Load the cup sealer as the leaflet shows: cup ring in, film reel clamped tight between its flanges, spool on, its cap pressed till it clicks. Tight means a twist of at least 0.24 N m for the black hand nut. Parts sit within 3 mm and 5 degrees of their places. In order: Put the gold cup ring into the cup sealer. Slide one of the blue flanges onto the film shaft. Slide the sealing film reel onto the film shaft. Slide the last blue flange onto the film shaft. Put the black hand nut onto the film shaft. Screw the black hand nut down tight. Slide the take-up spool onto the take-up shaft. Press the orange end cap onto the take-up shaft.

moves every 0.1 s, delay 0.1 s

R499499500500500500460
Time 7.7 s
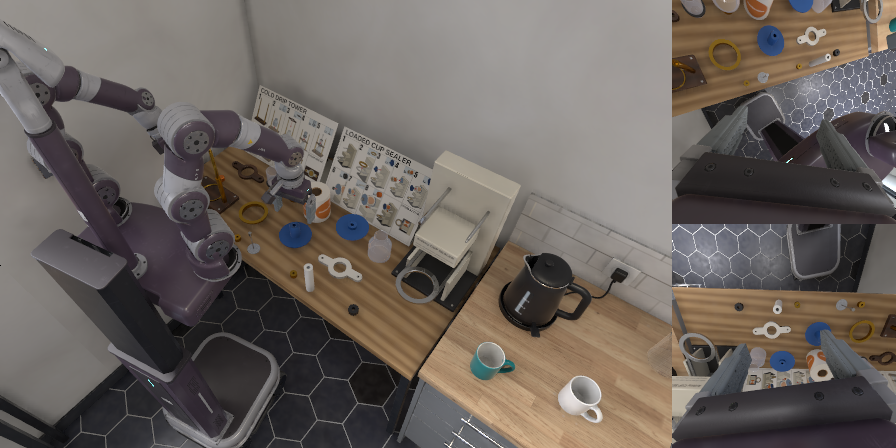C550 R471739459500600500410500544094e428639427 L394730497541590486538470412094e335637462

R498502503500502501460
R495506507500506503460 L499499500
R491512515499512506487 L499499500
R486520525499519509500
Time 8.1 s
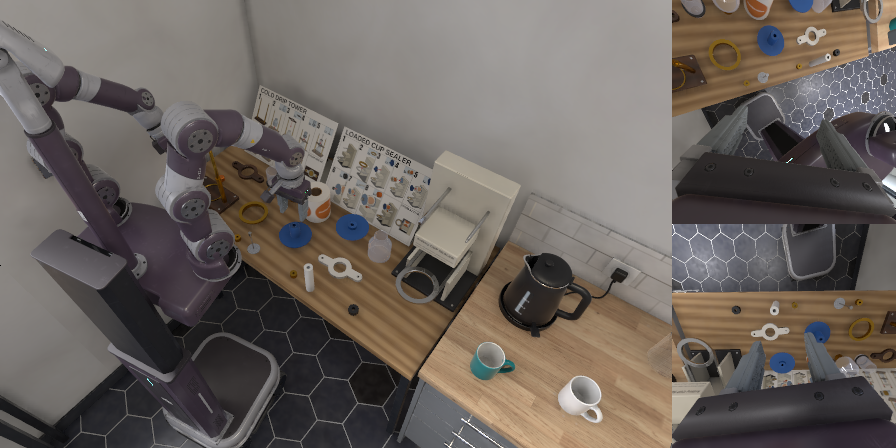C550 R470741461497600500413497549045e430639428 L394730497541590486538470412094e335637462

R482527534499524511500
R479532540500527513500
R478534543500529514500
R477534543500530514500
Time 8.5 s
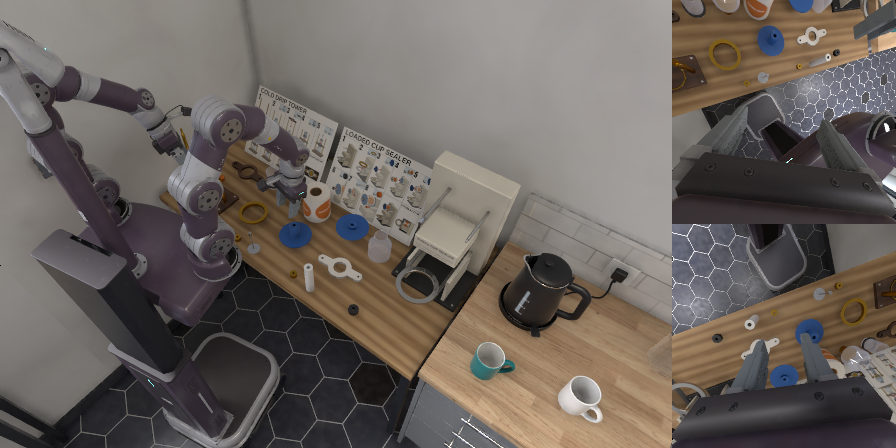C550 R462753476480598502437486577045e440644440 L394730497541590486538470412094e335637462

R478533543501529513500e524524537
R478534543501530513500e522527537
R478534544501530514500e518530535
R478534544500530514500
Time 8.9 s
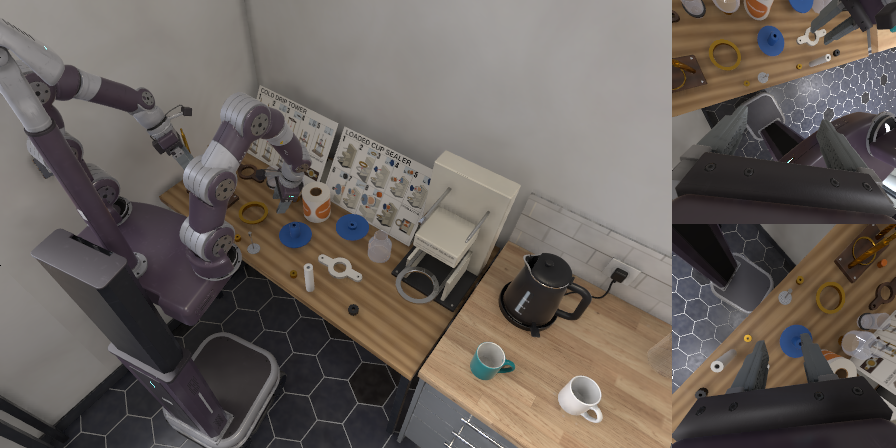C550 R453768495464592512479479595045e451654457 L394730498541590486538470412094e336636462

R479532544500530514500
R480532544501530513500
R481532544501530513500
R481533544501530513500
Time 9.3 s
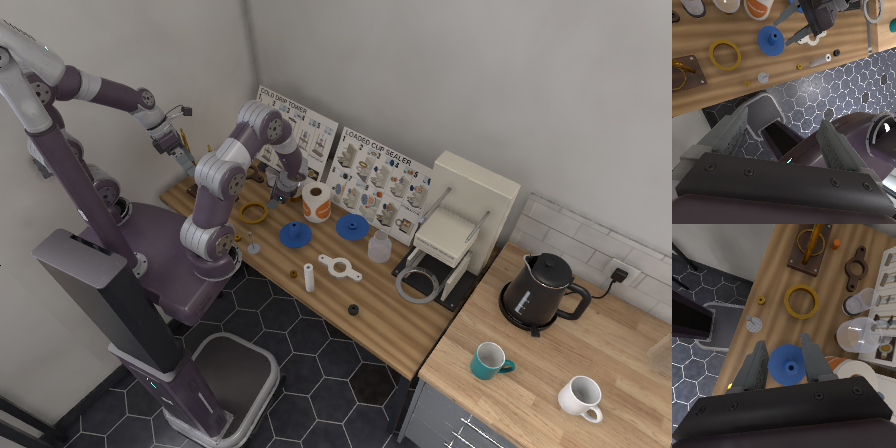C550 R444782514455584529525481595045e455669471 L394730498541590486538470412094e335637462

R481532544501530513500
R482532544500530513500
R483530542500529512500
R485527537501526511500
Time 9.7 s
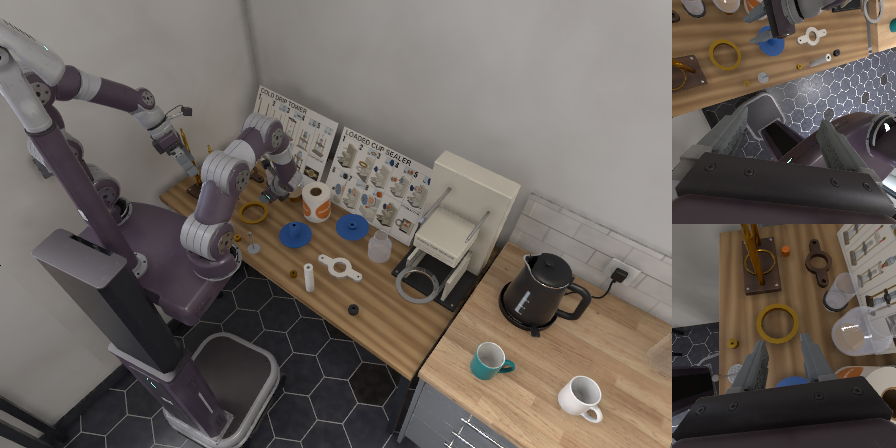C550 R436797534455576547565492576045e454686483 L394730498540590486538470412094e335637462

R489521528501520508500
R493513519501514505500
R496506510501508503500
hold
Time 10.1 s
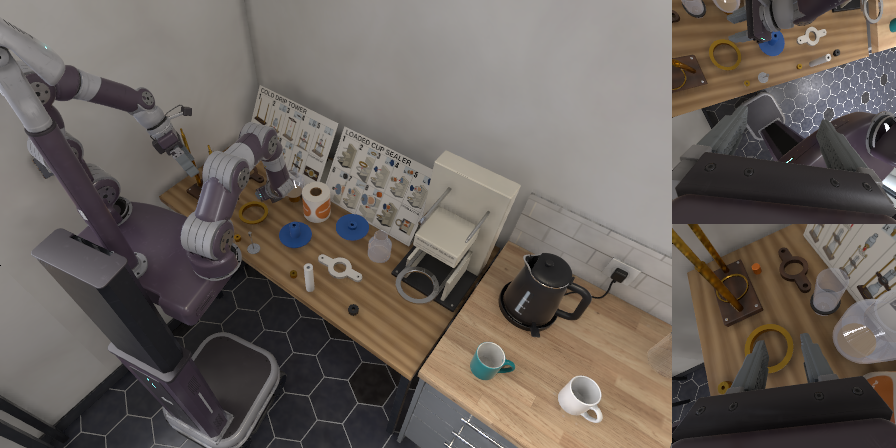C550 R432805545460571558582500557045e448698489 L394730498541590486538470412094e335637462

hold
hold
hold
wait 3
R498507501
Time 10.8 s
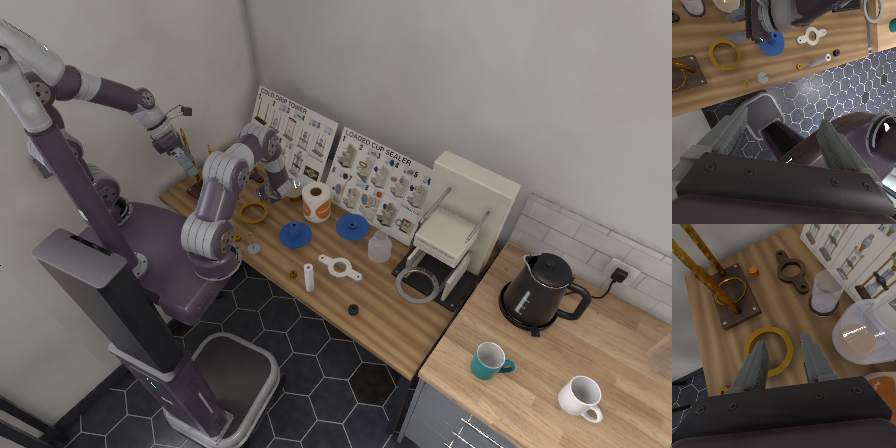C550 R432805545460571559583500556045e448699489 L394730498541590486538470412094e335637462

R496518504
R494530509
R493538512501501500500
R493536510
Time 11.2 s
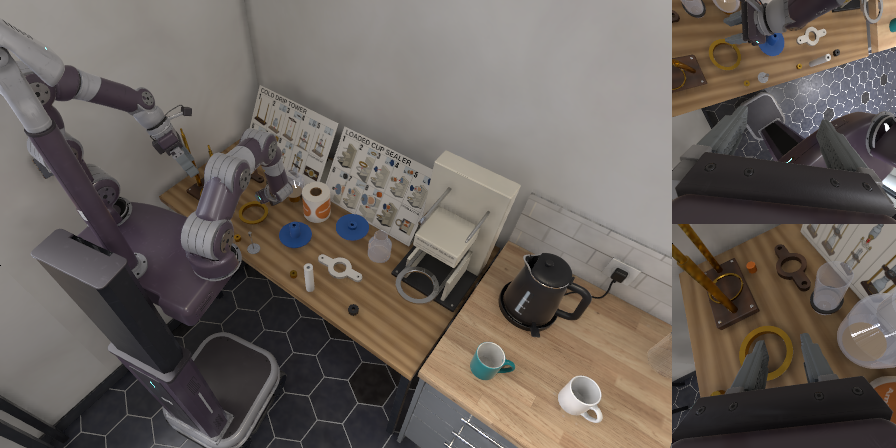C550 R431812547460571558583501556045e447707491 L394730498541590486538470412094e335637462

R494529507
R496524505
R497521504
R498515503
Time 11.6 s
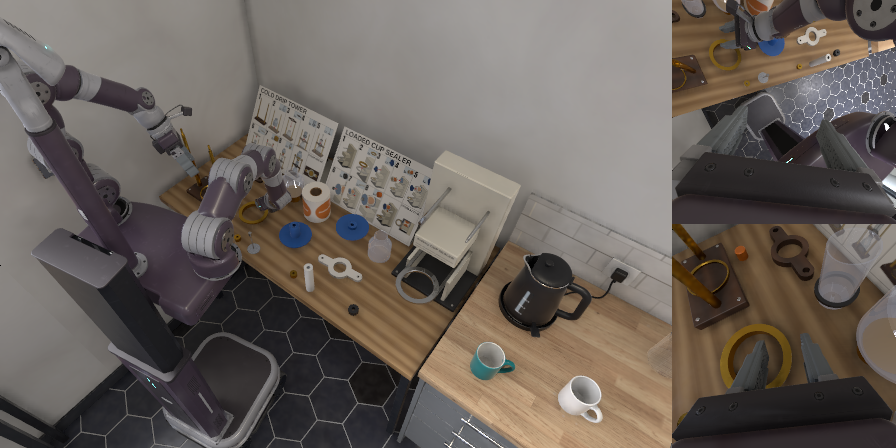C550 R428826552460570559583501555045e445721493 L394730498541590486538470412094e335637462

R499509502
R499504500
hold
hold
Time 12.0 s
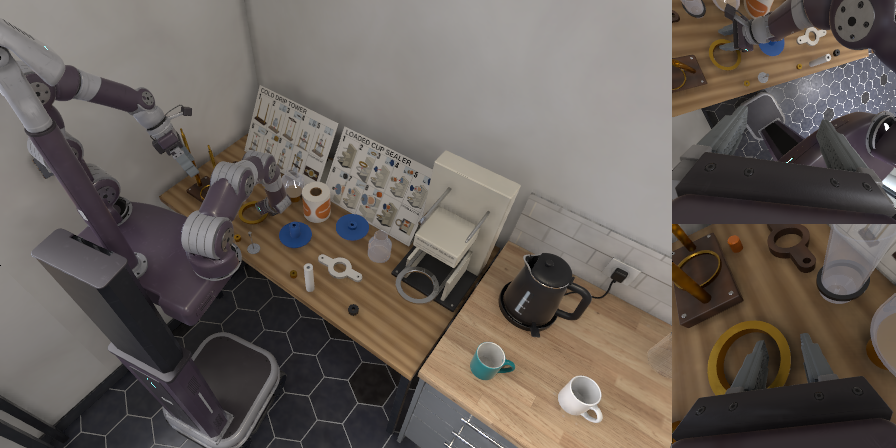C550 R427831553461570559583500555045e444727493 L394730498541590486538470412094e335637462

R500499499500500499460
R500500499500500499460
R500500499500500500460
R500499499500500500487
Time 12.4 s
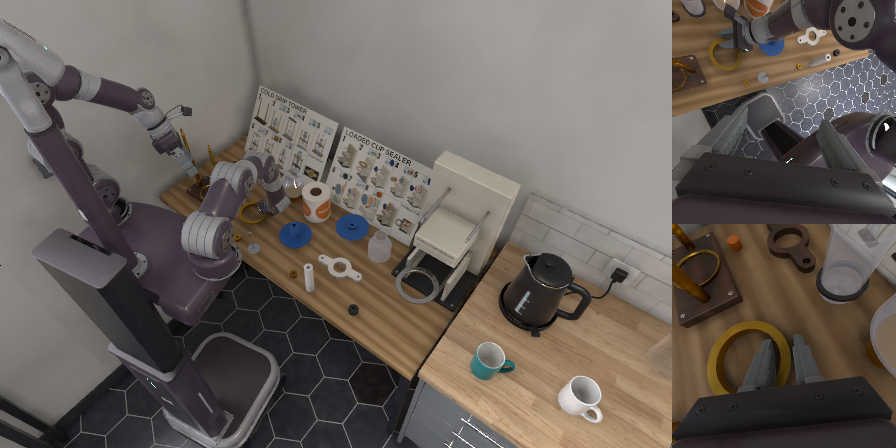C550 R427831553461571559583500555012e444727493 L394730498541590486538470412094e335637462

hold
hold
R500495499
R500488498
R501478496
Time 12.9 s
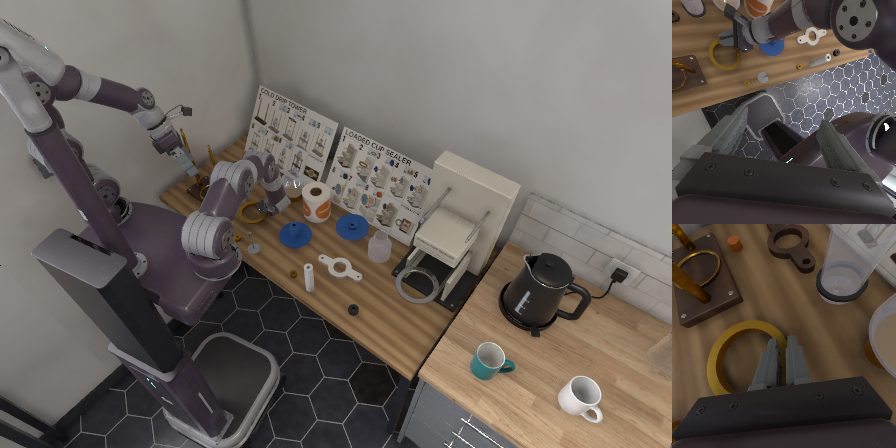C550 R428830552461571559583500555012e444726493 L394730498541590486538470412094e335637462

R503468495
R503460494
R504457493500500501500
R509459489500502501500
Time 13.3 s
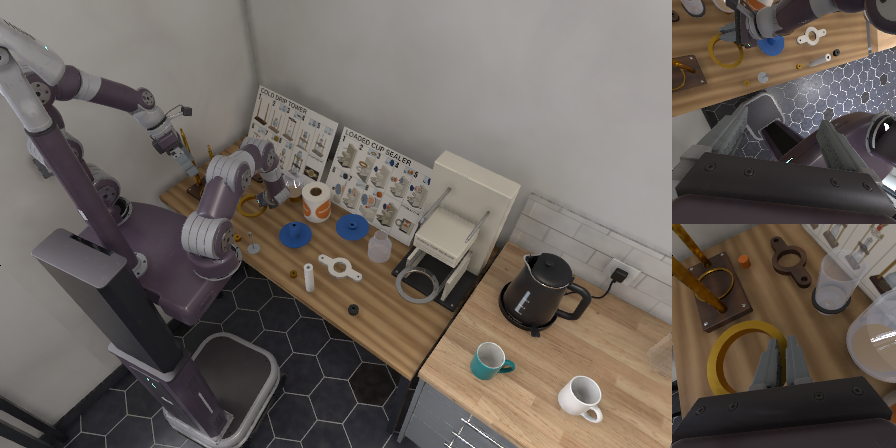C550 R429816550462571560584499555012e445713492 L394730498541590486538470412094e335637462

R514465484500504501500
R522474476500508501500
R530482468499511500500
R535487463499514500500e521482482 Le500501500
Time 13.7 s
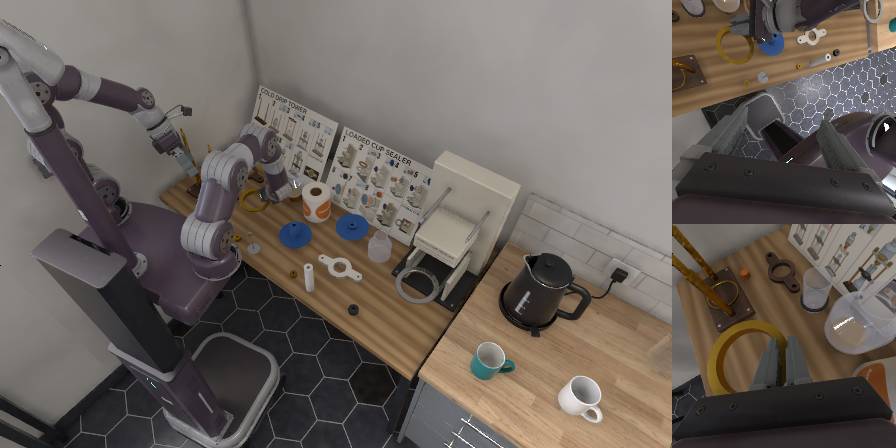C550 R437804542467570563588500547012e448698487 L394730498541590486538470412094e335637462

R537491460500515501500
R538493460500516500500
R539493459499516500500
R539492459499516500500
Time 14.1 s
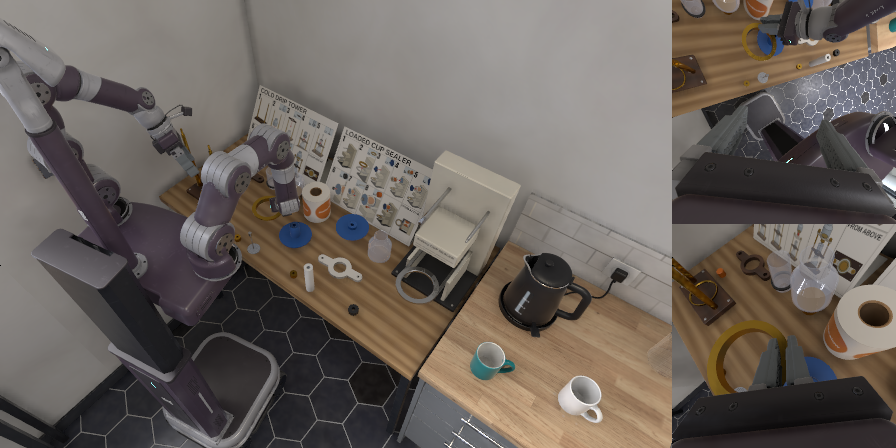C550 R453800526481571568596500527012e458692478 L394730498541590486538470412094e335637462

R538492459500516500500
R539492459500517500500
R539492459500517500500
R539493459499516500500
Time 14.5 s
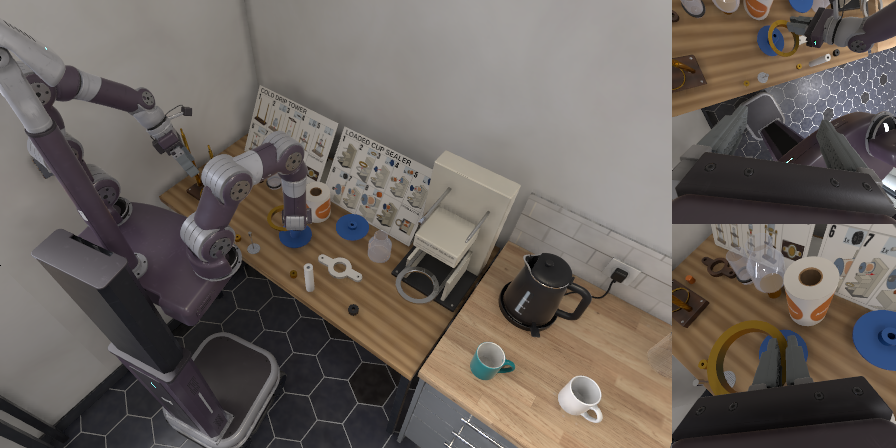C550 R470797508497571571600500503012e467688465 L394730498541590486538470412094e335637462

R539493459499516500500
R540493458500516500500
R539493458500516500500
R539492458499516500500
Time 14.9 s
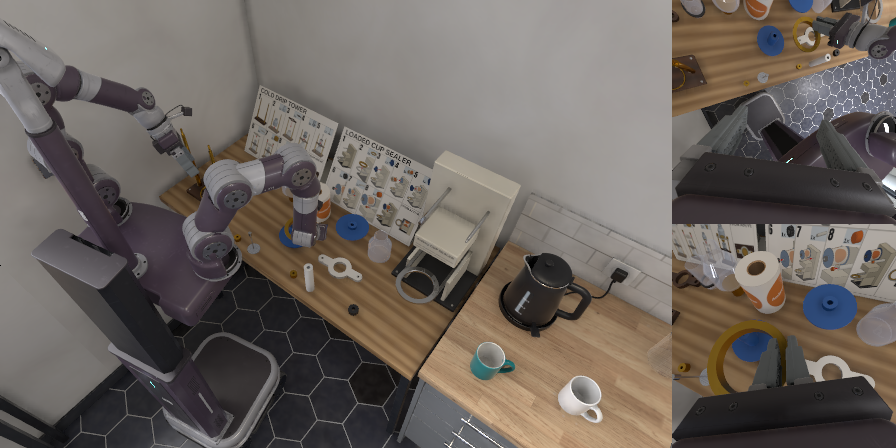C550 R487794490513571570598501481012e476685450 L394730498541590486538470412094e335637462

R539492458499517500500
R539492457499517500500
R540492457499517499500
R539493458499516499500
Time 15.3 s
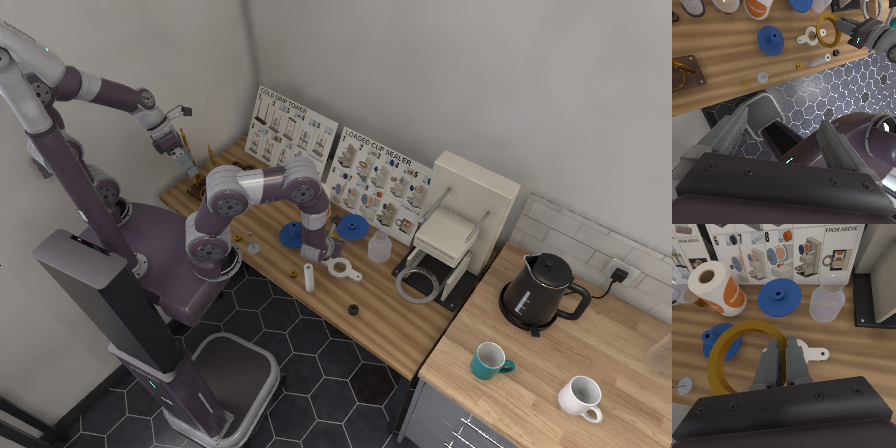C550 R504791472529571564591501458012e480682434 L394730497541590486538470412094e335637462

R539493458500516500500
R540492457500517500500
R540492456499517500500
R539492456499517500500
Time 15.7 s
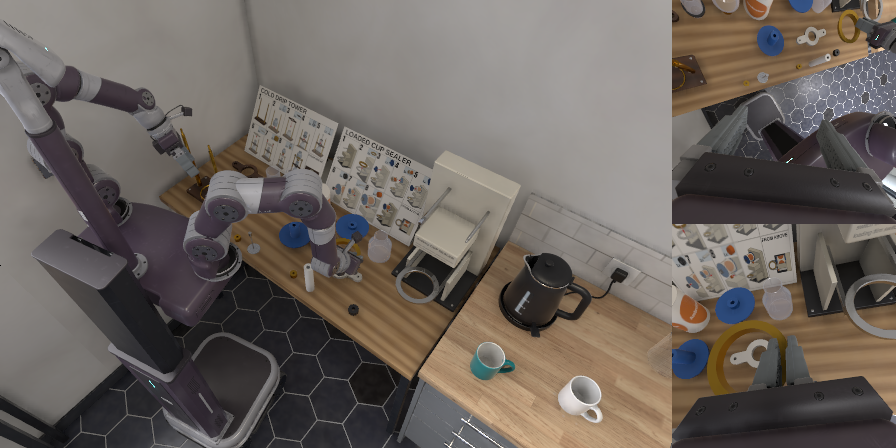C550 R520788454543571556579501438012e482680422 L394730497541590486538470412094e335637462

R538492456499516499500
R538492456499516499500
R539491456499517500500
R539491455499517500500
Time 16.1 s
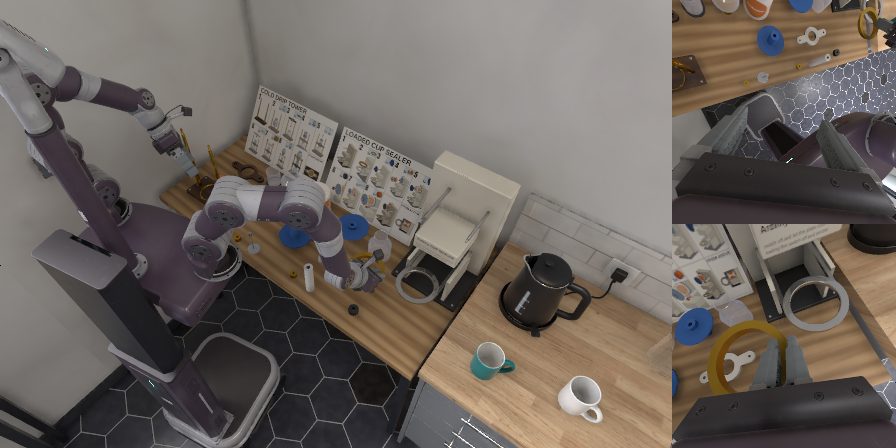C550 R539785434555572542560500420012e483679412 L394730497541590486538470412094e335637462

R538491456499517500500
R535492460499515499500
R529493465499513499500
R521494474500510499500
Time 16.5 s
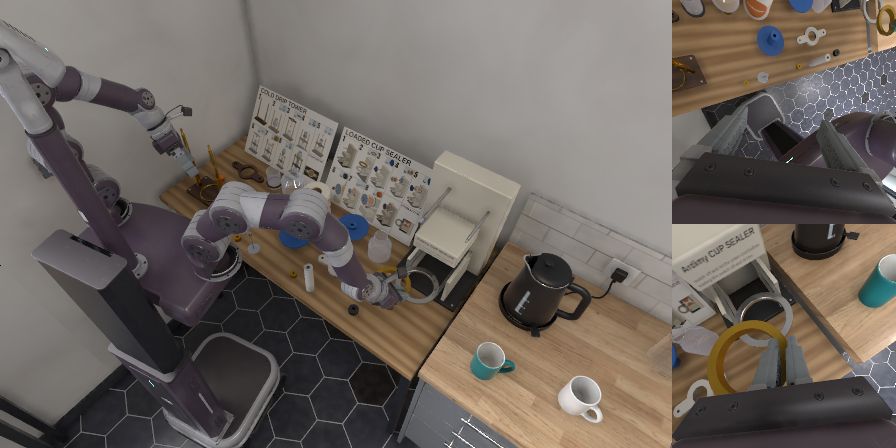C550 R552783419562572531544500410012e484680407 L394730497541590486538470412094e335637462

R513495484500506500500
R505497493
hold
R500498500500501499500
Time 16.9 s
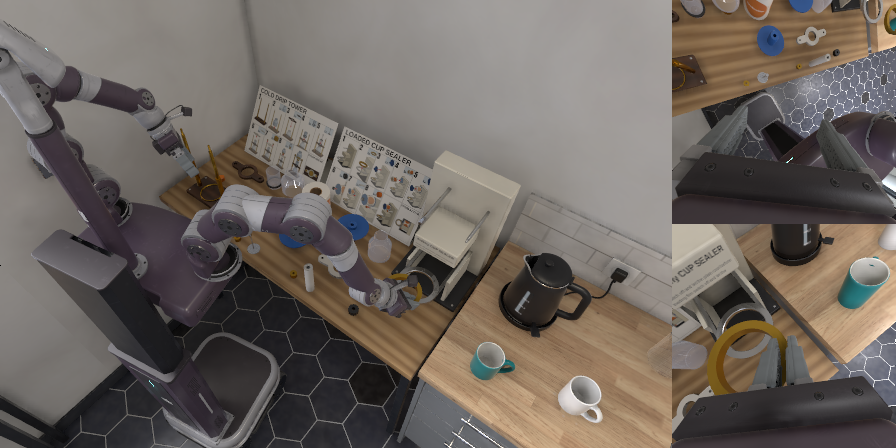C550 R557782413564572526538500407012e485681405 L394730497541590486538470412094e335637462

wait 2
R498499500
hold
R500500502
R502501504
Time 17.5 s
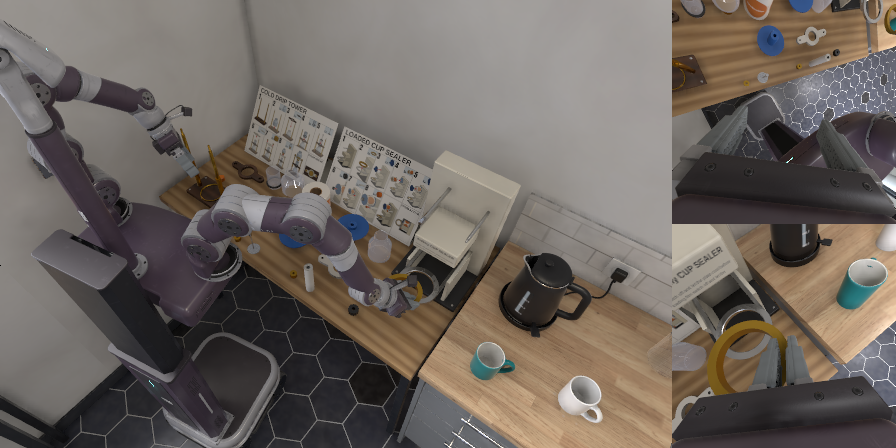C550 R557782413565572526537500407012e485681405 L394730497540590486538470412094e335637462

R506504509
R511509515
R516513520
R519514523
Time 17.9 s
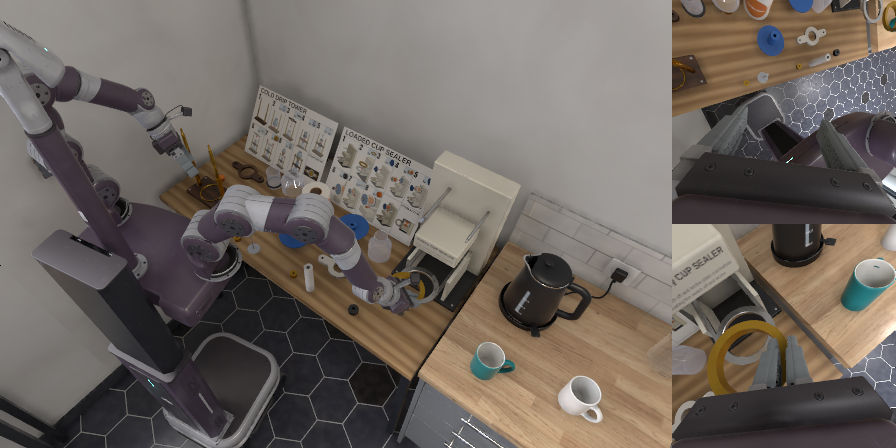C550 R560784416565572526537500407012e487684408 L394730497541590486538470412094e335637462

R520515525
R519514524501500499500
R515513520
R511509515
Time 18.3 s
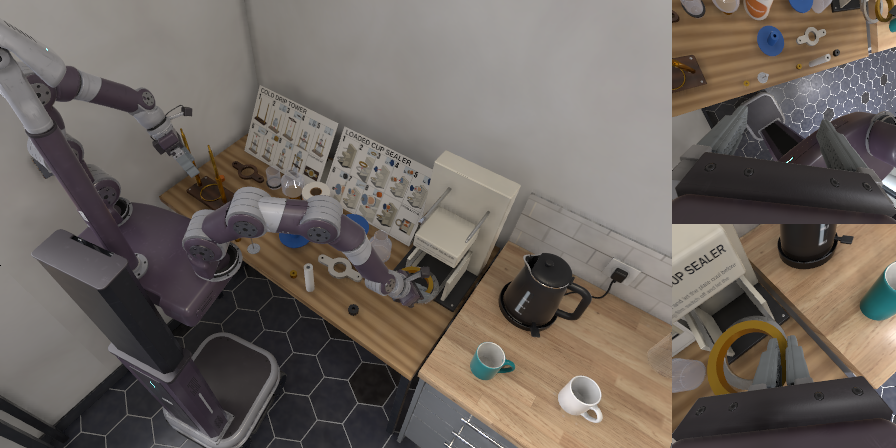C550 R569792426565572526537500407012e493693414 L394730497541590486538470412094e335637462

R506508509500500499500
R502507504
R499508501
R499508500
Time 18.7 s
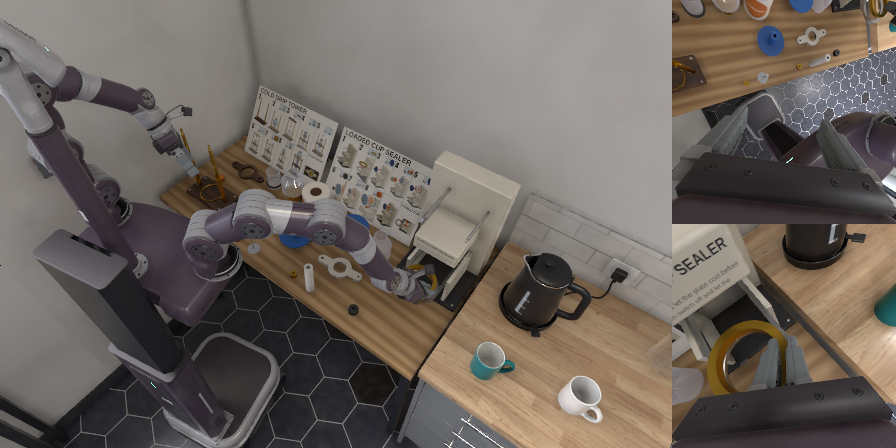C550 R573796431565571526537500407012e495698417 L394730497541590486538470412094e335637462

R498509500
R499507500
R499505500
R498503500
